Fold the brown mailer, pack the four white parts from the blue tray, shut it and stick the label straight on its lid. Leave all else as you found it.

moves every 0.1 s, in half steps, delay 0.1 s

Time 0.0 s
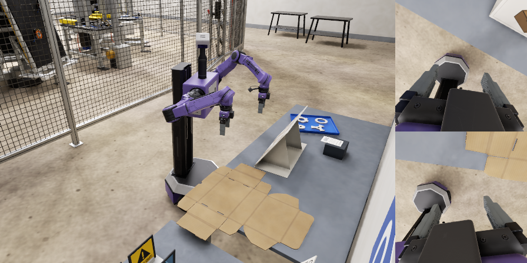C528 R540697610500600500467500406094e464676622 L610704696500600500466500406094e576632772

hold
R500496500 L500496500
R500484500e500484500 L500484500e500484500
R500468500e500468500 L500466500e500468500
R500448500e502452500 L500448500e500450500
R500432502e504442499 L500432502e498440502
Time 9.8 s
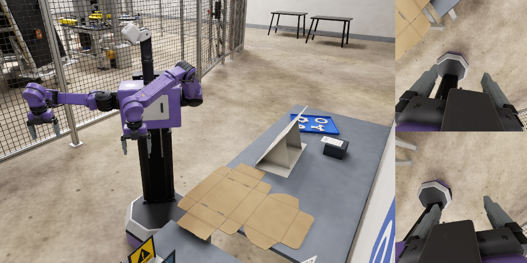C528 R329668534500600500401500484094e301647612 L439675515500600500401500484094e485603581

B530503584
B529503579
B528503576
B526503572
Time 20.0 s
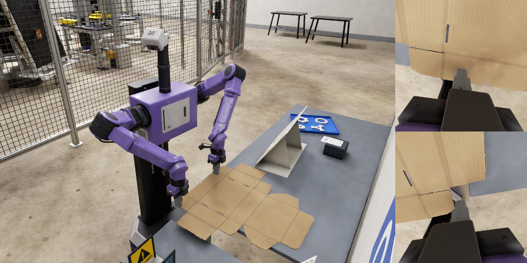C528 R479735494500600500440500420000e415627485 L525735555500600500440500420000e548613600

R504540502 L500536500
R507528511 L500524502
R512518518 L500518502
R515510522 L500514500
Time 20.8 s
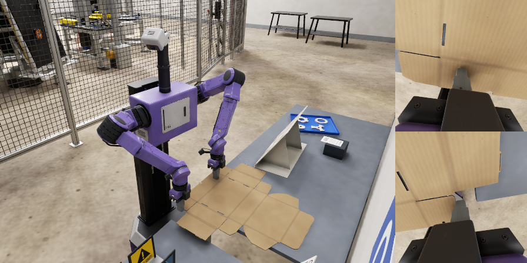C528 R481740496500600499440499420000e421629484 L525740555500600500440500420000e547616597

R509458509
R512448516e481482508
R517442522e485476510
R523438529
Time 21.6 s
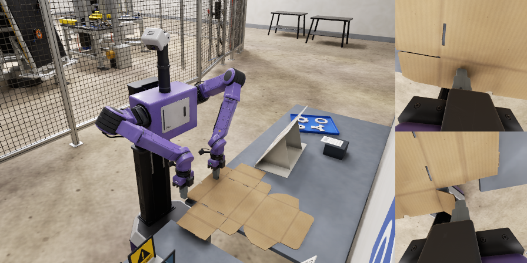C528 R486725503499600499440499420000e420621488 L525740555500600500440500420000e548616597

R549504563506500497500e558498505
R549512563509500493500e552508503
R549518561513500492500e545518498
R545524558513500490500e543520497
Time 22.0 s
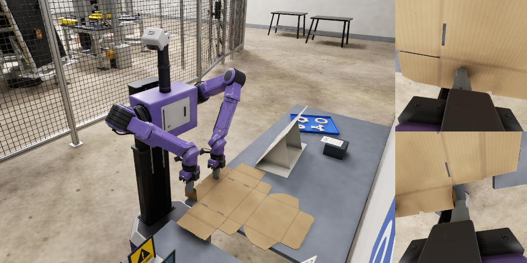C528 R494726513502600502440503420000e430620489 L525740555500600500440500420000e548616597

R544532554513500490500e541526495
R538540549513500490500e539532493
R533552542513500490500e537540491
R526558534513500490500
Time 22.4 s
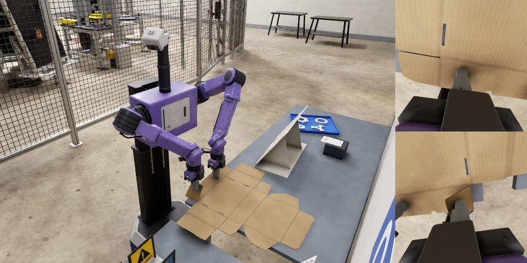C528 R499730520506600508440510421000e435622489 L525740555500600500440500420000e548616597

R517556522511500491500
R509542511507500495500 L502506502
R509498511496500503500 L516488520
R514448516487500510500e528454530 L533470542
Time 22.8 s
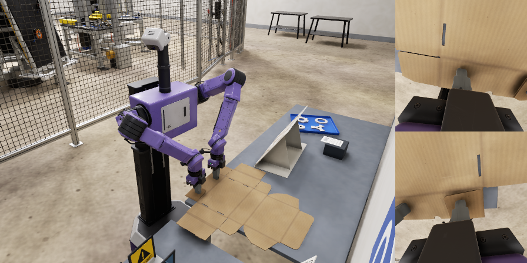C528 R502738524510599513440516421000e440628488 L526740555500600500440500420000e548616597

R523408527478500515500e540426549 L555468572
R526392536475500519500e541420560 L571474596
R519414529 L579488609
R507454511 L583498611e542480596
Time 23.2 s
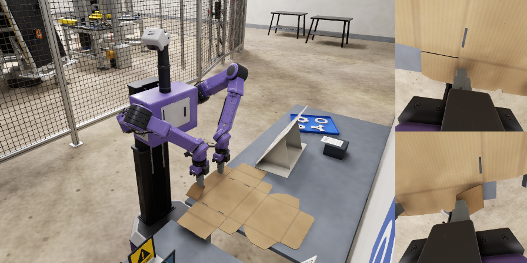C528 R505726527503600503440504420000e445620493 L534736565500600499440499420000e551611605

R490514487 L579510607e540490586
R477566471498500502500 L571520596e536500569
R474594468 L549522571e523504543
R479600475 Le511504522
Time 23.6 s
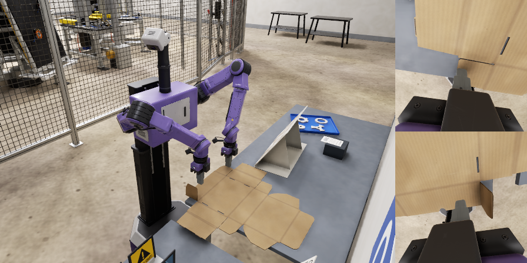C528 R504727526500600500439500421000e447618495 L545737581500600499440499420000e557609619

R488574484
L503502506
hold
hold
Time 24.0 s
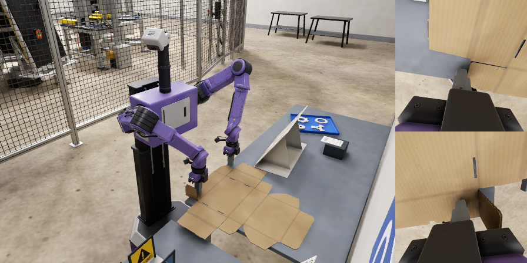C528 R502738523500600500439500420000e450624493 L548739584500600500440500420000e559610622

hold
hold
R501502506 L506502503500502500500
R502506512500502500500 L511504505
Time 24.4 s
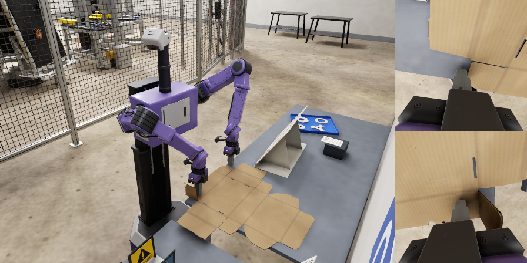C528 R502739523500600500439500420000e450624493 L548739584500600500440500420000e559610622

R502510512 L510510503500504500500
R503514508 L502516496
R501514504 L492514487
R500514500 L484508480
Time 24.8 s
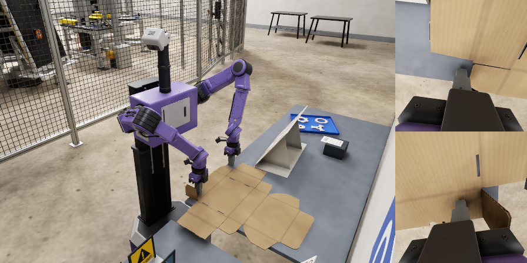C528 R502740525500600500439500421000e452624494 L549740585500600500438500421000e560610622

L486498482
L489490489
L497480494
L497470494500500500500e499486526
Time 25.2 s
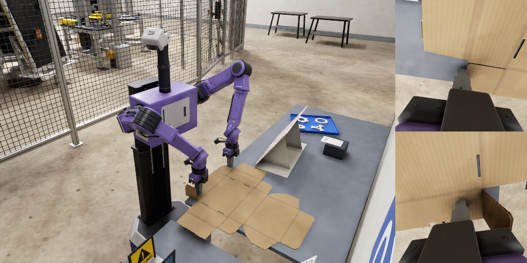C528 R502740525500600500439500421000e453625494 L547740583500600500438500421000e559611619

L493460489e498482532
L490450485e493478535
L483442476e490474535
L478436469
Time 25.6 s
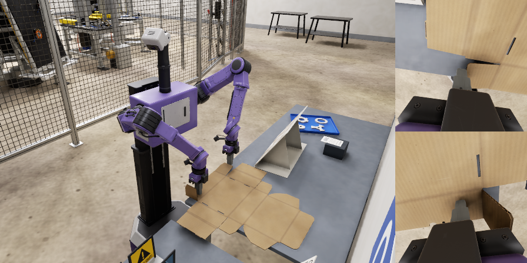C528 R502740525500600499439500421000e453625494 L546734582500600501438501421000e558608623

L471440460
L466450451
L461470445
L455488438
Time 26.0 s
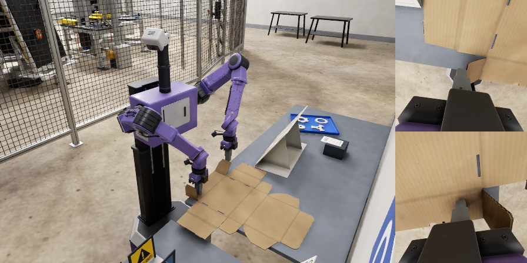C528 R502740525500600499439499421000e453625494 L542725577501600501438501421000e556604626

L450506431494500503500e489510444
L450514433491500507500
L452518435489500509500
L455524442487500510500
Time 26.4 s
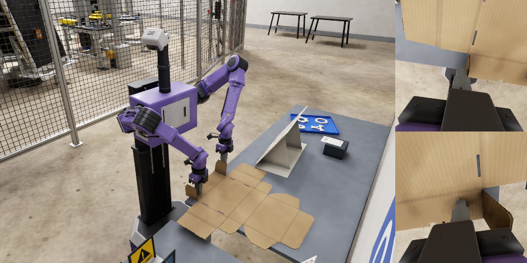C528 R502740525500600500439500421000e453625494 L535726567499600499438498421000e553605619

L459532444487500510500
L462540449487500510500
L467552458487500510500
L474558466487500510500e504540456
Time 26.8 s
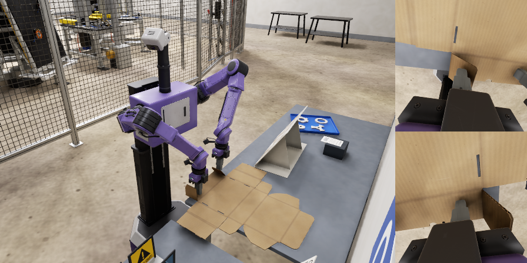C528 R502740525500600500439500421000e453625494 L529730559494600492439490422000e553608611

L483556478489500509500e505536462
L491548489e504530472
Le500518482
L500518500
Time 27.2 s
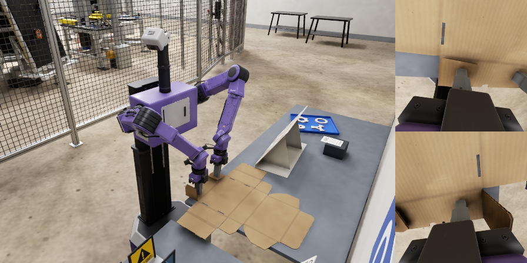C528 R502740525500600500439500421000e453625494 L526738556490599487439483422000e553614604

L502510500
hold
hold
R500466500e478482497 L516474516509500495500
R500420500e456458500 L530438534515500490500
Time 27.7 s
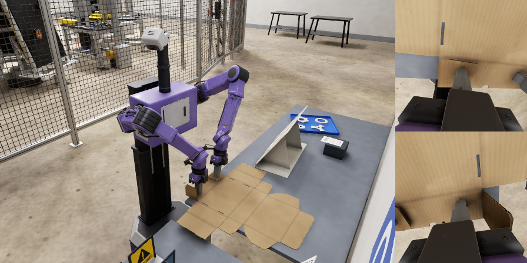C528 R502740525500600499439500421000e453625494 L526738556490598486439483422000e553614604

R500374498e433436504 L544404554520500486500
R499354494e421430506 L548386565518500486500
R494370465e414450497 L555384561516500488500
R491400426e411476487 L559394540513500490500
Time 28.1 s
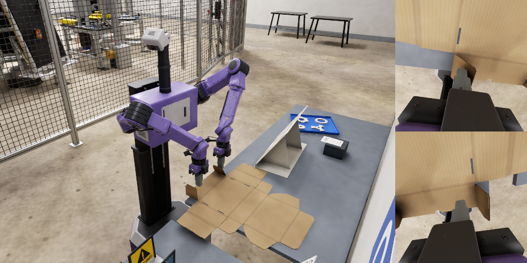C528 R502724524501600499439500421000e445618495 L532726563496600494439493421000e554608614

R490440386e414504475 L558422489511502493500
R488470359e423522470 L548452436
R485490347e434536467 L540476392
R486498343 L536492372504500499500
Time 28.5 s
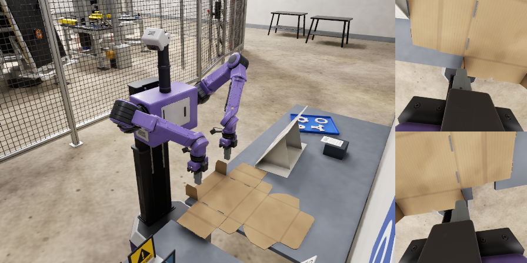C528 R501713506501600500439500421000e429617491 L541714559500600499438499421000e555605622

R494506344 L543506368
R507514350 L554518376
R537528364e533546482 L570534390498500500500
R565544381e570556485 L587546402
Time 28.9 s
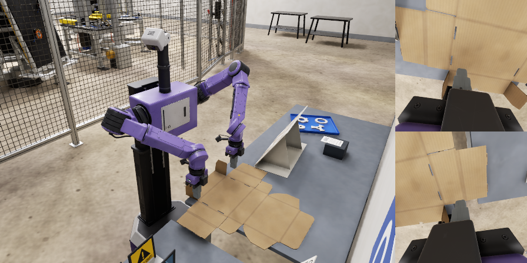C528 R500714486500600500439500421000e425621488 L547715542500600501438501421000e554610612

R592558397e600564492 L598556414
R605566406e615574500 L603562418
R612568411e622588509 L605562421
R609564419 L598560426
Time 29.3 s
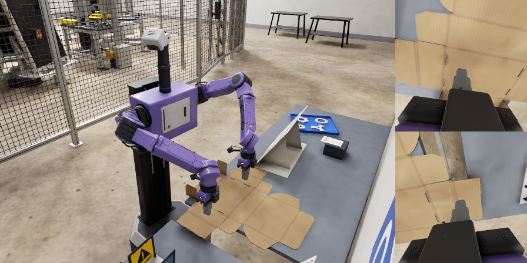C528 R513722469499600500439500421000e437630486 L561723529499600501438500421000e557623602

R582548442 L574544445
R551530466
hold
hold
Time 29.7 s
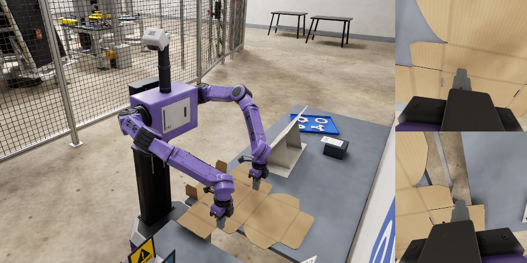C528 R525730460499600500439500421000e452642488 L572730520499600501438500421000e557637594

hold
hold
hold
hold
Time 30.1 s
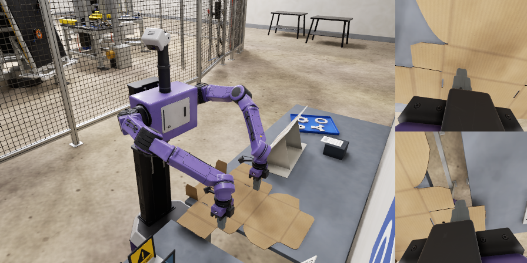C528 R525730460500600500439500421000e453643489 L572730520500600500438500421000e557637594

R522500533 L524500531502500498500
R546502564 L549502561504500497500e531488542
R569504591 L571504590507500495500
R580504603 L582504601507500495500
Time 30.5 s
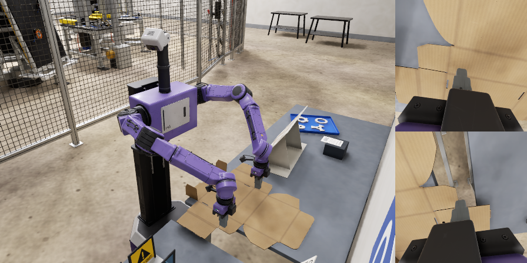C528 R529730464500600500439500421000e455642490 L576730525501600501438502421000e558637596

R583504607 L583504605507500495500
R579508605e563514544 L581506605507500495500
R572520598502502500500 L574518598507500495500
R564534587 L566532585506500497500
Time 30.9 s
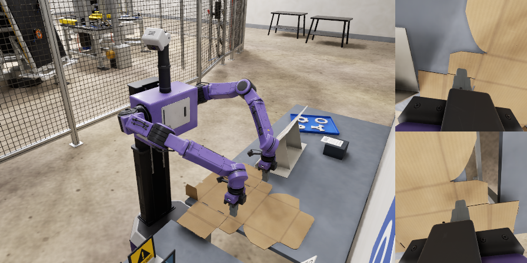C528 R541731480500600499439499421000e464642496 L588731540504600504438506421000e564633606

R547538560 L547538560
R528538536 L526538534504500499500e513522512
R510532513 L510534513
R501530504 L502530502
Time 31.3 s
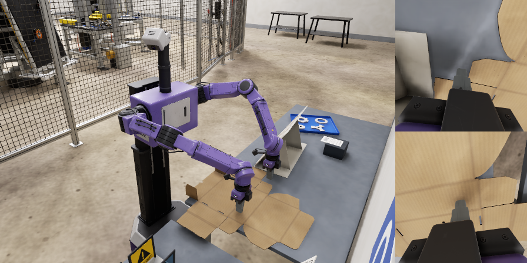C528 R548736489499600500438500422000e472647502 L596736549505600507439508422000e567634611

R500526500 L496528498
R500522500 L493526493
R500518500 L490518487
R500514500 L484510480
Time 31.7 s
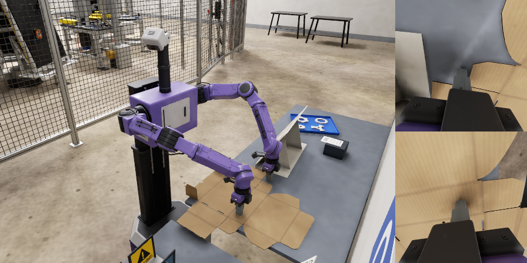C528 R548740490499600500438500422000e473650503 L595740549505600507439509422000e568637610

L486498482
L490492485
L497482492
L497470492
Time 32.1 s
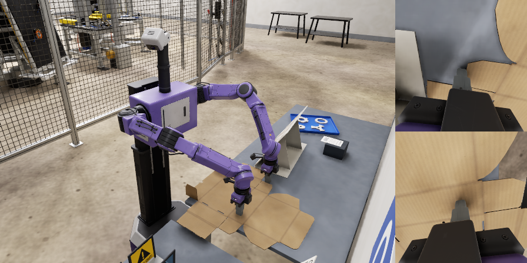C528 R548740490500600500438500422000e473650503 L593740547506600508439510422000e567638608

L494458487496500503500
L490450483493500505500
L483442476491500507500
L478438469491500507500e500474516
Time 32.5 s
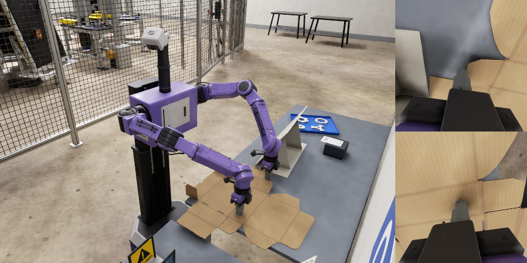C528 R548740490500600500438500422000e473651503 L593734546505600506438508422000e567635609

L471442460491500507500
L464452453491502507500
L459472444
L453490438493500505500
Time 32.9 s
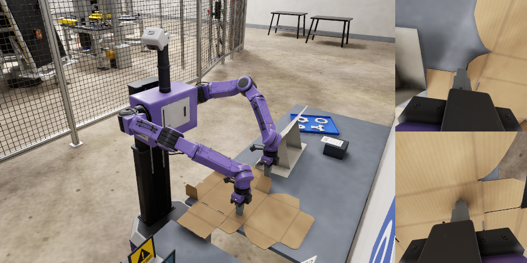C528 R548740490500600500438500422000e473651503 L589725541502600502438503421000e566631610

L450508433493500505500
L450514433491500507500
L451518437489500509500
L455524440487500510500
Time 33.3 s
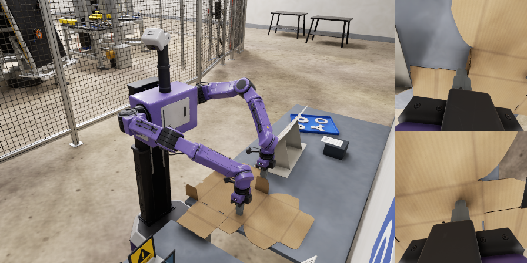C528 R548740490500600500438500422000e473651503 L581725532499600499438498421000e563632605

L459534444487500510500
L462542449487500510500e499542480
L469554458487500510500e502548484
L474560466487500510500e505552489
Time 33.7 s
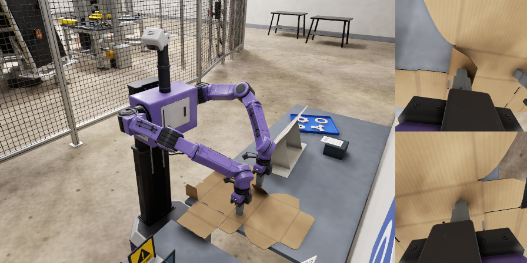C528 R548740490500600500438500422000e473651503 L575730524494599492439490422000e562636601

L485558478
R496508498 L492542487
R482490480 L492498487504500497500
R465472457 L486450480513500490500
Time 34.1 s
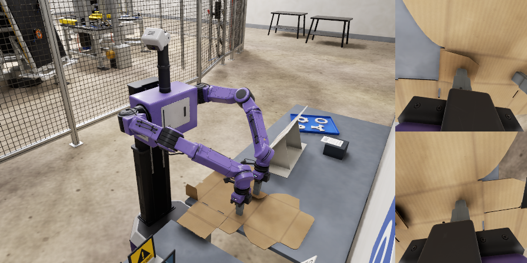C528 R548740490500600500438500422000e473650503 L572738520490599488439484422000e562643599

R443468428 L479408471520500484500
R427472408e436476448 L472392466523500481500
R414486396 L479414477518500484500
R413498390 L491454491
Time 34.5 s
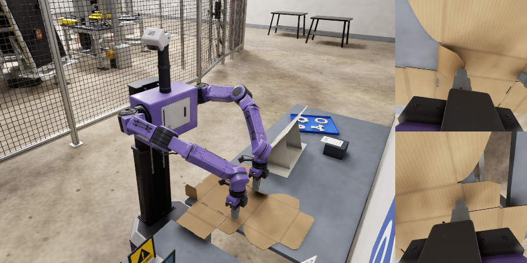C528 R540736480500600500438500422000e467646498 L570726516497600496438496422000e557638595

R417510393 L511516511506500497500
R425522404 L523564527e517532508
R446522433 L526594532
R467516460 L521598527
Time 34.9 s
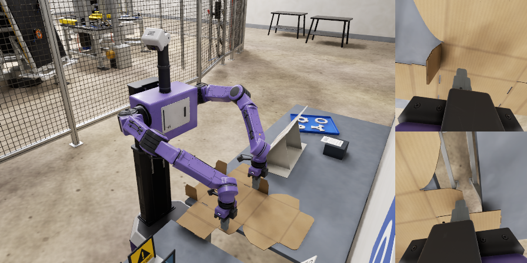C528 R528738464500600500438500422000e458646491 L571727518500600500438500421000e555637592

L514574518
R495502495 L507544511
hold
hold
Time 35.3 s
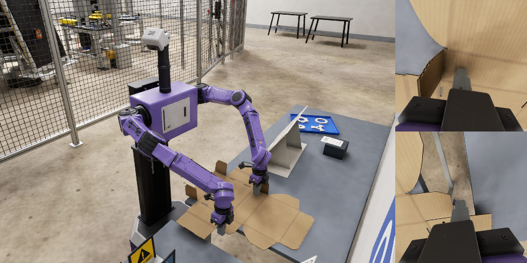C528 R525739460500600500438500422000e455648489 L573738520500600500438500421000e557643593

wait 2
L498502498
L497506496
R502508502 L495510495500502500500
R503516506 L497514496
